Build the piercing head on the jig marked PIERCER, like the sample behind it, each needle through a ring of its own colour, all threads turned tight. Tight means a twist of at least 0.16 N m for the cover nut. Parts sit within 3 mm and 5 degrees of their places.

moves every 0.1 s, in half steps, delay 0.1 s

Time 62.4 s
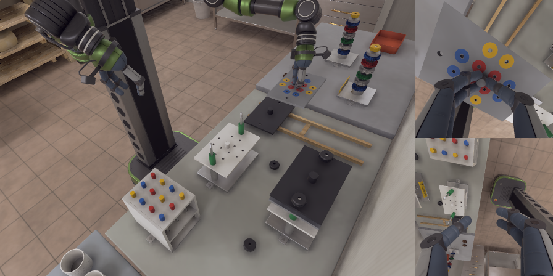C547 R441601393514597520408505539044t500469645i512530647m488530647e391598454 L571646449500600501484501401004t500510643i512489645m488488645e503582514

hold
hold
hold
hold
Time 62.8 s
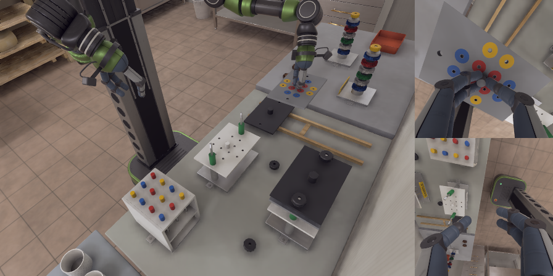C547 R441601392514597520408505539044t500469645i512530647m488530647e391598454 L571647448500600501484501401004t500510643i512489645m488488645e503582514

L477490487
L456486470
L424478446
L402472431503500499500
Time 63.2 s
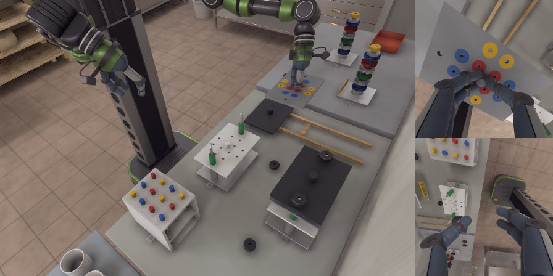C547 R441601393514597520408505539044t500469645i512530647m488530647e391598454 L566645445500600501484501401004t500510643i512489645m488488645e500584514

L387466421
L380464416
L378464415503502499500
L376464415
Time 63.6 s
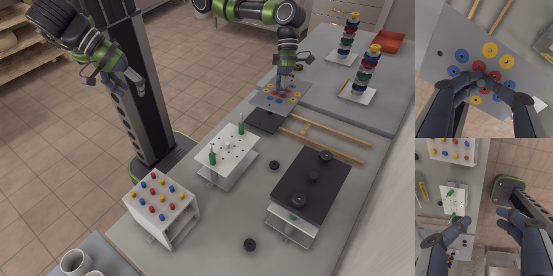C547 R441601392514597520408505539044t500469645i512530647m488530647e391598454 L548640432501600502484502401004t500510643i512489645m488488645e491586511

L379464413
L379464413502500501500
L379464413502500501500
L378464415502500501500
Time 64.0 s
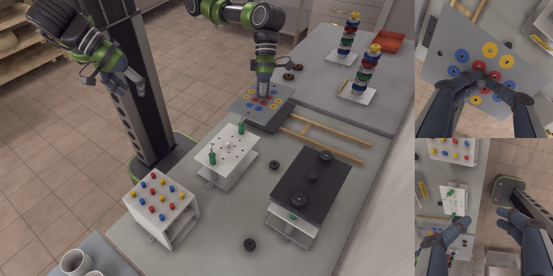C547 R441601392514597520408505539044t500469645i512530647m488530647e392598454 L530635419501600504483504401004t500510643i512489645m488488645e484586506

L378466415
L382470417503500499500
L395496428
L413524441
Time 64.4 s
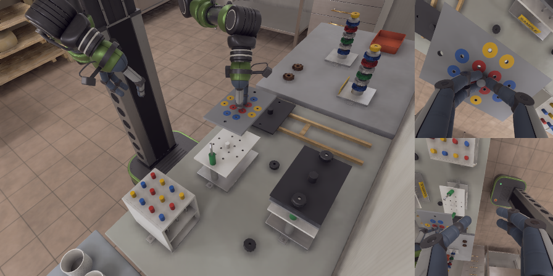C547 R441601392514597520408505539044t500469645i512530647m488530647e392598454 L511631405502600505483506402004t500510643i512489645m488488645e479584499

L443550464
L468558482
L488544493
hold
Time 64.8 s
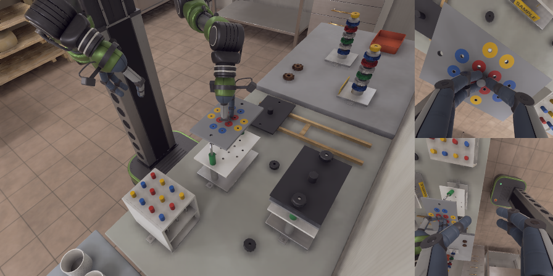C547 R441601392514597520408505539044t500469645i512530647m488530647e392598454 L504638400502600506483506402004t500510643i512489645m488488645e477583496

L499508502
Lt500492497i500509497m500510496
hold
hold
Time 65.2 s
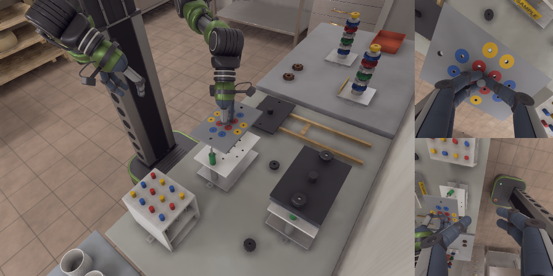C547 R441601392514597520408505539044t500469645i512530647m488530647e392598454 L504641400501600506483506402004t500510643i512489645m488489645e477583496

hold
L500498504t500490496
L502498505
hold
hold
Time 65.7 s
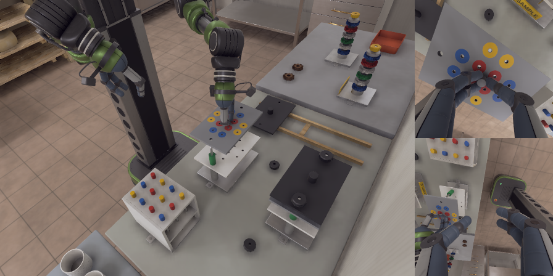C547 R441601392514597520408505539044t500469645i512530647m488530647e392598454 L504641400501600506483506402004t500510643i512489645m488489645e477583496

hold
L497504503498502499500
L496510505496504499500
L494510504
L497506503
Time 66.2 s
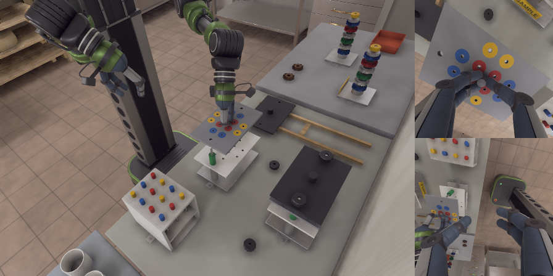C547 R441601392514597520408505539044t500469645i512530647m488530647e391598454 L504642400502600504482505402004t500510643i512489645m488489645e477584497

hold
hold
hold
hold
L501500503
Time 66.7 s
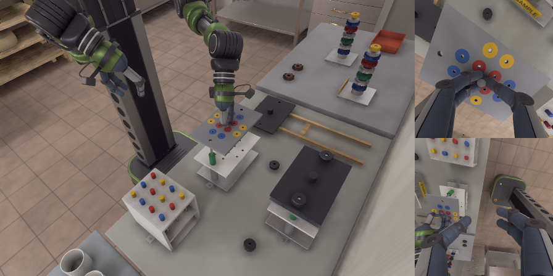C547 R441601392514597520408505539044t500469645i512530647m488530647e391598454 L504643400502600504482504402004t500510643i512489645m488489645e476584497

L499504502
L499506502
L499506502
L499506502
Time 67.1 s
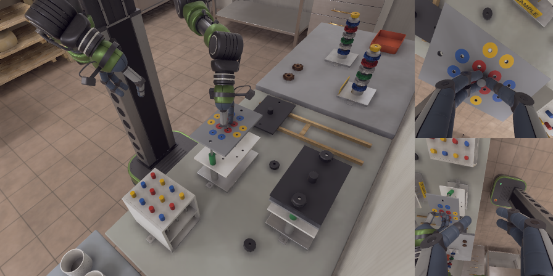C547 R441601392514597520408505539044t500469645i512530647m488530647e391598454 L504644400502600504482504402004t500510643i512489645m488489645e476584497

L500508504
Li500510496
hold
hold
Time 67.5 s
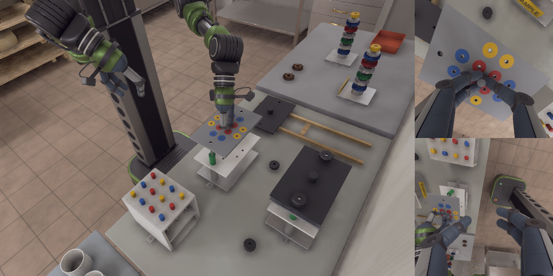C547 R441601392514597520408505539044t500469645i512530647m488530647e391598454 L504645400502600504482504402004t500510643i512489645m488489645e476584497

L499498502
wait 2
L499508502
L499518504
L499528504
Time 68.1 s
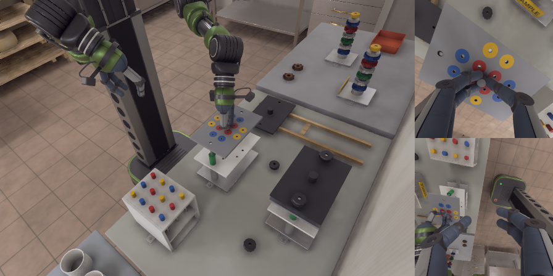C547 R441601392514597520408505539044t500469645i512530647m488530647e391598454 L504646400502600504482504402004t500510643i512489645m488489645e477584497

L499528504498498499500
L499520502
hold
hold
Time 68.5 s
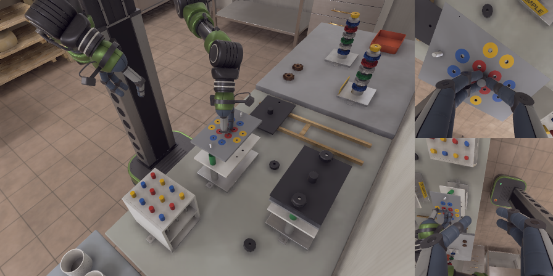C547 R441601392514597520408505539044t500469645i512530647m488530647e391598454 L504651400502600504482504402004t500510643i512489645m488489645e476584497

hold
L499498504
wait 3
L501514503
L501530503
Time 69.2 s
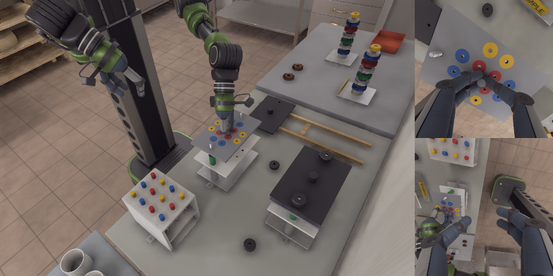C547 R441601392514597520408505539044t500469645i512530647m488530647e391598454 L504651400502600503483504402004t500510643i512489645m488489645e476584497

L501536503
L501532503
hold
L499508504
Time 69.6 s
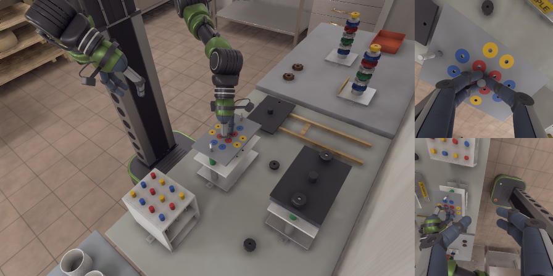C547 R441601392514597520408505539044t500469645i512530647m488530647e391598454 L504657400502600503483504402004t500510643i512489645m488489645e477583496

hold
hold
hold
hold
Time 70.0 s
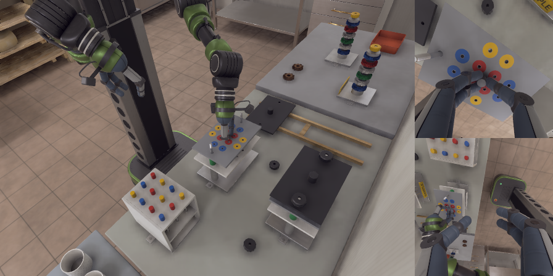C547 R441601392514597520408505539044t500469645i512530647m488530647e392598454 L504657400502600503483504402004t500510643i512489645m488489645e477583496

R500516489497496501500t500508500i500491500m500492500 L499500502t500495498i500505498m500505498
R500536472493494502500t500511500i500488500m500488500 Lt500501500i500501500m500501500
R500562449490488505500t500511500i500488500m500488500 Lt500502500i500499500m500498500
R500582432485484505500t500501500i500498500m500498500 Lt500503500i500497500m500497500
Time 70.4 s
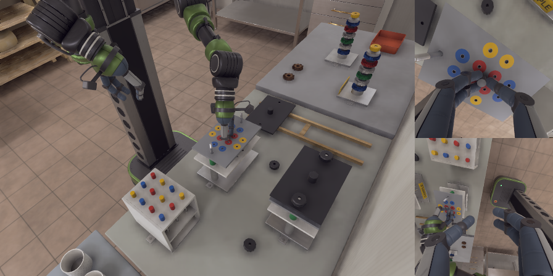C547 R441604390513597519407505538028t500477645i512522647m488522647e392598454 L504657400502600503483504402006t500512644i512489646m488488645e477583495

R501596419485482507500t500505499i500495499m500496499 L500496504
R501602413483482506500t500501500i500499500m500499500 L501490503
R501604413482480508500t500505499i500495499m500496499 L500470504m500499500
R501604413482480508500t500501501i500498500m500498500 L502448505t500505500i500494500m500495500
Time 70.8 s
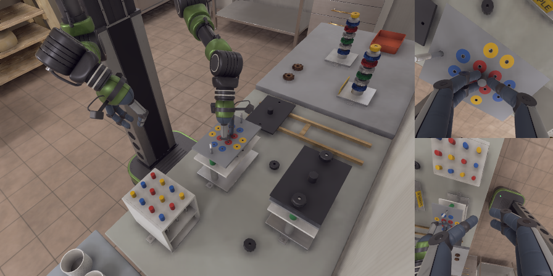C547 R441619377508599513404504528020t500481645i512518647m488518646e393597451 L504657400502600503483504402011t500514644i512486646m488486645e477583496

R500604415482480508500t500502500 L518424513497496503500t500515502i500485501m500486501
R500606416482482508500t500505499i500495499m500495499 L540412524496490505500t500515502i500485501m500486501
R500612427485484507500t500501500i500499500m500499500 L571424540495482509500t500511501
R500618442487486506500t500504499i500496499m500497499 L595444555493476512500t500505500
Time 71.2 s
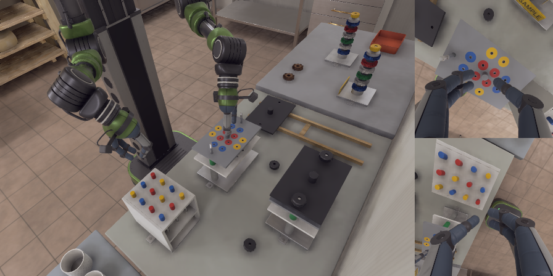C547 R441638361502600504401501517012t500485644i512514646m488514646e395596443 L509645402500600501487501401039t500528645i512472647m488473646e478585499

R501612464t500498501i500502501m500502501 L615464563492470516500
R501598481 L622476568494468517500t500501500
R500572494 L626482569494466517500
R500550500497500501500 L626484569494468517500t500501500
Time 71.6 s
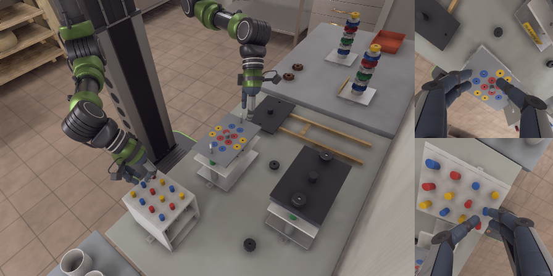C547 R441654356500600501401500513015t500484645i512515647m488516647e396596440 L527640412491600497503497400042t500530645i512471647m488471646e484586504

R499528502i500501500 L626484569494468517500
L620484567495468518500
L604486559496472516500
L582488544498478512500
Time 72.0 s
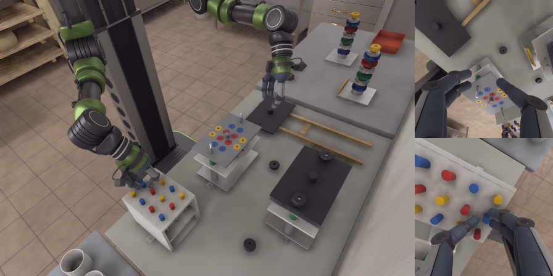C547 R441658356500600500401500513016t500483645i512516647m488516647e396596440 L544638420484598492519495402043t500531645i512471647m488471646e491585507

L549492529
L526494516
hold
hold
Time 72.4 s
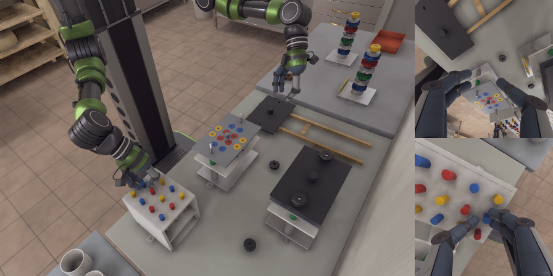C547 R441658356500600500401500513016t500483645i512516647m488516647e396596440 L552637425480598490526496404043t500531645i512471647m488471646e496583508

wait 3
L497498501
hold
L497498501
L497500501
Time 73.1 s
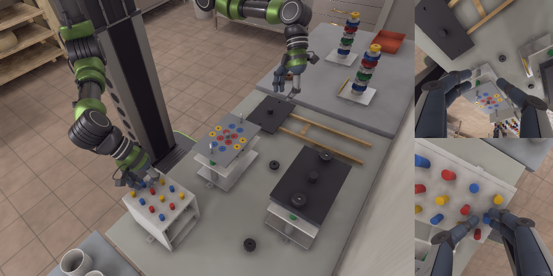C547 R441658356500600500401500513016t500483645i512516647m488516647e396596440 L552637424480598490526496404043t500531645i512471647m488471646e496583508

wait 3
R497498503t500504500i500495500m500496500
R497496503t500505500m500495500
Rt500505500i500495500m500495500
R499492502t500505500i500494500m500495500
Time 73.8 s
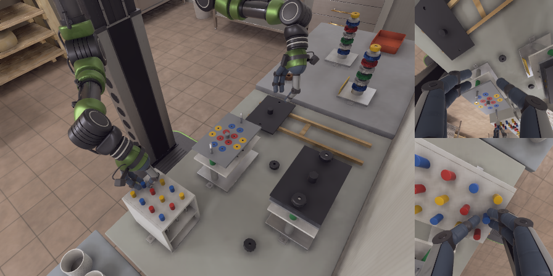C547 R441658356500600500401500513010t500486645i512513647m488514647e396596440 L552637424480598490526496404043t500531645i512471647m488471646e496583508

R499474502t500505500i500494500m500495500
R499446502t500501500i500499500m500499500
R499410504t500504498i500497498m500497498
R499380504t500507496i500494496m500495497
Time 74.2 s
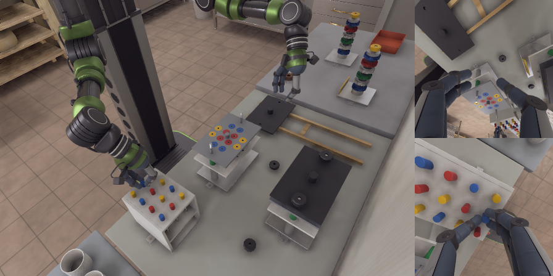C547 R441655356500600500401500513005t500488646i512510648m488510647e396596440 L552637424480598490526496404043t500531645i512471647m488471646e496583508

R499362504t500509495i500492496m500493497
R499352504t500508496i500493497
R500350504
R505354508500498500500
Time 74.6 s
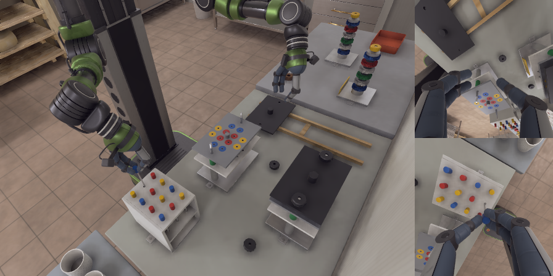C547 R441633356500600500401500513002t500490645i512509646m488510646e396596438 L552637424480598490526496404043t500531645i512471647m488471646e496583508

R526374523500492500500
R551400541502486501500
R580436560501480503500
R600466574501476503500
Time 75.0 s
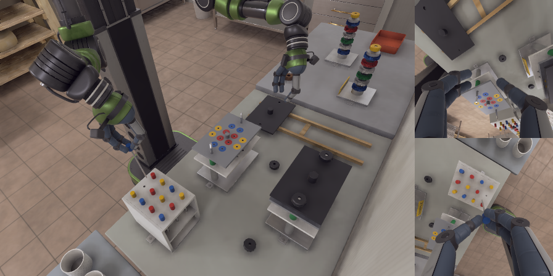C547 R444615358500600499400500510002t500490644i512509646m488510646e399595435 L552637424480598490526496404043t500531645i512471647m488471646e496583508

R614486584499472502500
R618496590500472500500
R620498590500470500500
R620500590500470500500
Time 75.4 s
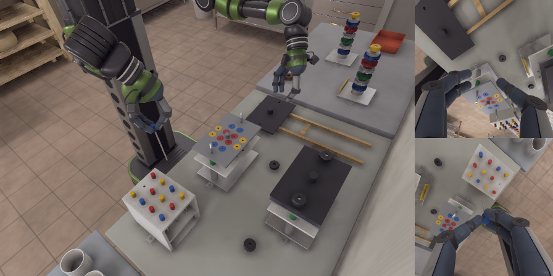C547 R460611370499600499400498496002t500490644i512509646m488510646e403594436 L552637424481598490526496404043t500531645i512471647m488471646e496583508

R620500590500470500500
R620500590500470500500
R620498590500470500500
R620498590500470500500
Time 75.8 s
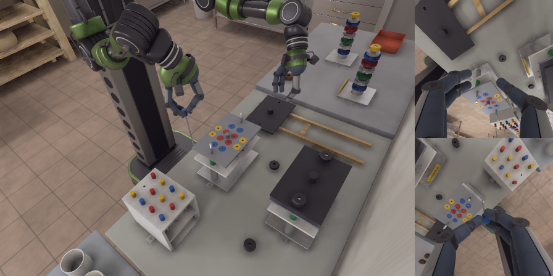C547 R479612383498600499402498480002t500490644i512509646m488510646e410593437 L552637424481598490526496404043t500531645i512471647m488471646e496583508

R620498590500472500500
R619498588500472500500
R617500587500472500500
R610504582500472500500
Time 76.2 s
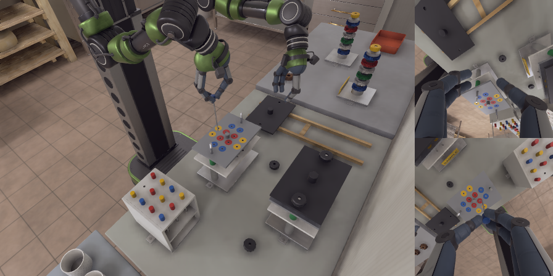C547 R501612398497600498407497463002t500490644i512509646m488510646e422590437 L552637424481598490526496404043t500531645i512471647m488471646e496583508

R588524567500478500500
R561546549500484500500
R534564528
R514566514
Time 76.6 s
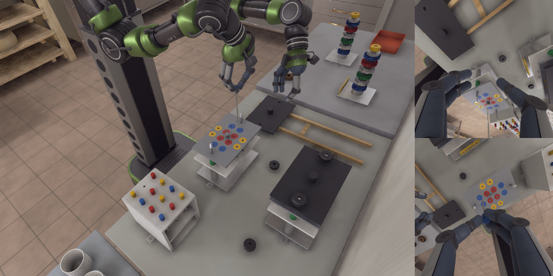C547 R515616408496600498412496452002t500490644i512509646m488510646e428588438 L552637424480598490526496404043t500531645i512471647m488471646e496583508

R502550505
hold
hold
Rt500506498m500492497
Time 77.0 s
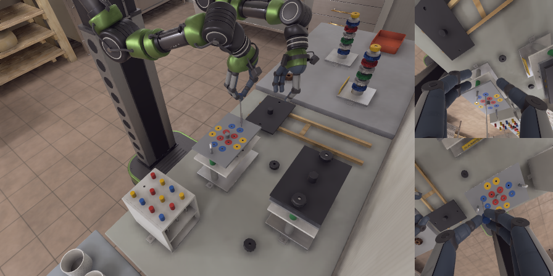C547 R516623409497600498413496451002t500490644i512509646m488510646e427588439 L552637424480598490526496404043t500531645i512471647m488471646e496583508

hold
hold
hold
Rt500505498i500497499m500495498
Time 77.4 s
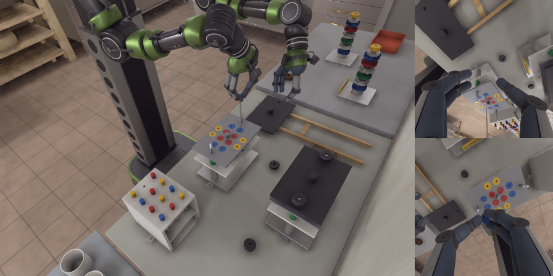C547 R516624409497600498413496451002t500490645i512508646m488509646e427588439 L552637424480598490526496404043t500531645i512471647m488471646e496583508

hold
R496498500
hold
hold
hold
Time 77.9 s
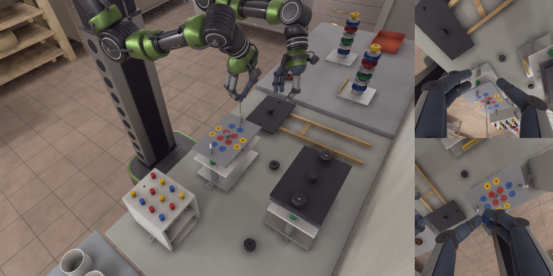C547 R516624409497600498413496451002t500490645i512509646m488510646e427588439 L552637424480598490526496404043t500531645i512471647m488471646e496583508

R496502499
R494506498
R494508498
R496508499
R497510501
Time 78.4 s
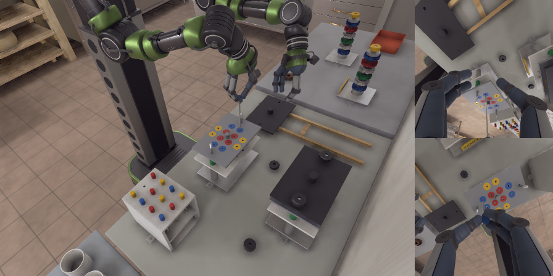C547 R515625409497600498413496451002t500490645i512509646m488510646e426589439 L552637424480598490526496404043t500531645i512471647m488471646e496583508

R497512501
R499510502
hold
hold
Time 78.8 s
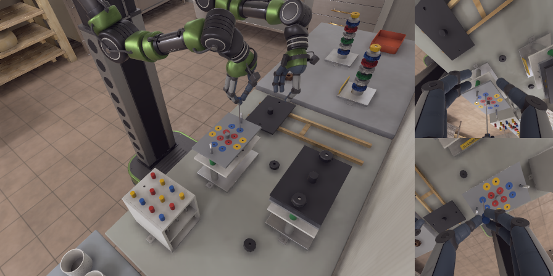C547 R515626408497600498413496452002t500490645i512509646m488510646e426589439 L552637424480598490526496404043t500531645i512471647m488471646e496583508

hold
R499516502499500502500
R499534502
R501552503
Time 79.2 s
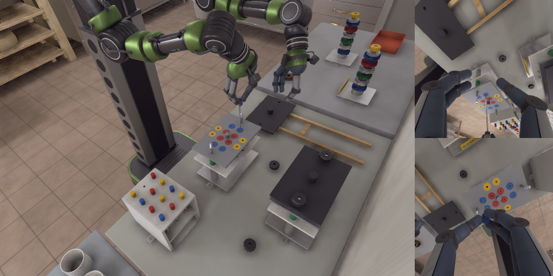C547 R516629409496600498413496451002t500490645i512509646m488510646e426589440 L552637424480598490526496404043t500531645i512471647m488471646e496583508

R502560501499500502500
R499566502
R497570501
R497580501
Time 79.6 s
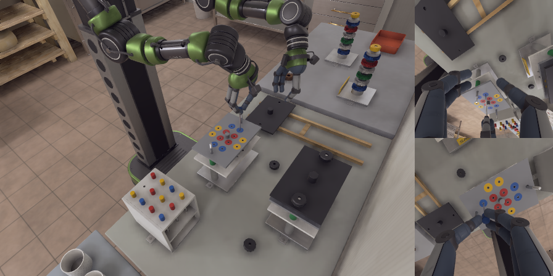C547 R516637409495600498413495451002t500490645i512509646m488510646e426589440 L552637424480598490526496404043t500531645i512471647m488471646e496583508

R497586501
R497580501500500500500
R497568501
R500550500
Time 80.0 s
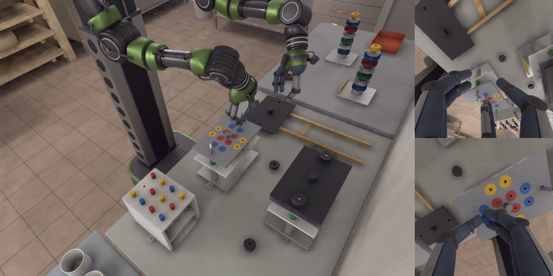C547 R516650409495600498413494451002t500490645i512509646m488510646e426589440 L552637424480598490526496404043t500531645i512471647m488471646e496583508

R498536499
R497522501
hold
hold
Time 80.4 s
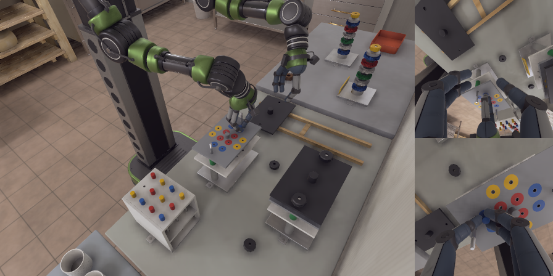C547 R516656408495600498413494451002t500490645i512509646m488510646e426589440 L552637424480598490526496404043t500531645i512471647m488471646e496583508

hold
hold
Rt500504499i500498499m500496498
Rt500501500i500499500m500499500
Rt500499500i500501500m500501500
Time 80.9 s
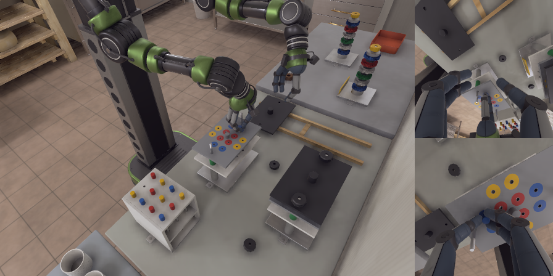C547 R516657409495600498413495451003t500489645i512509646m488510646e426589440 L552637424480598490526496404043t500531645i512471647m488471646e496583508

Rt500498500i500502500m500502500
Rt500497500i500504500m500503500
hold
Rm500502500
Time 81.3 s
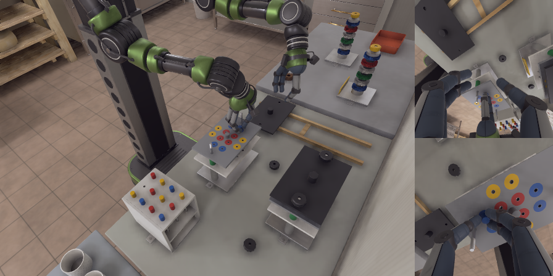C547 R516657409495600498413495451009t500486645i512512647m488513647e426589440 L552637424480598490526496404043t500531645i512471647m488471646e496583508

Rt500499500i500502500
Rt500499500m500501500
R500496500t500499500
R500488500t500499500
R497466501
R494438498t500498500i500502500m500502500
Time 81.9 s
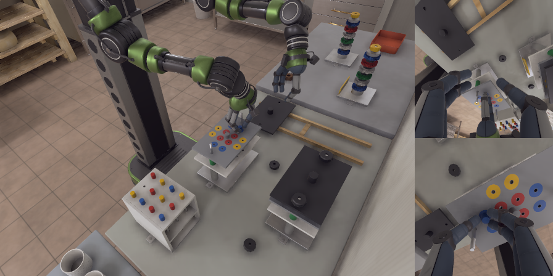C547 R516656409495600498413495451012t500485645i512514647m488514647e426589440 L552637424480598490526496404043t500531645i512471647m488471646e496583508

R485408484
R471392463500502500500
R448404433500504500500
R428432407501506498500
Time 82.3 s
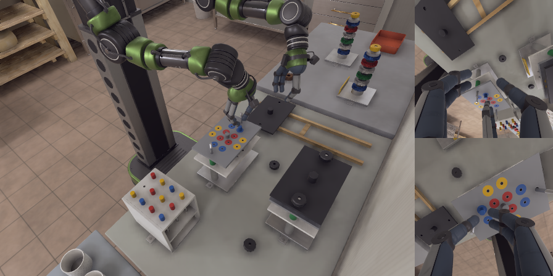C547 R514645407495600498413495452015t500483645i512516647m488516647e425589440 L552637424480598490526496404043t500531645i512471647m488471646e496583508

R414468388501506498500
R409492380501506498500
R406506375501506498500
R406512375501506498500
